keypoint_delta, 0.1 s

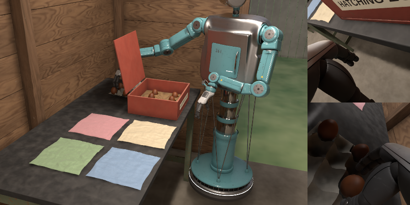R -225 771 2112, 0 100 0, -58 0 -81, 63, tips 15 8 125, 21 86 126, 5 86 126. L 316 821 1774, 7 99 7, 67 -10 73, 96, tips 15 12 123, 21 -106 124, 4 -106 125. Base. Camera 1618, 1 39 92, 100 -1 0

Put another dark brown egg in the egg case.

R501500499498500497503500504t500502500i500498500m500497500 L500500500 B500500500
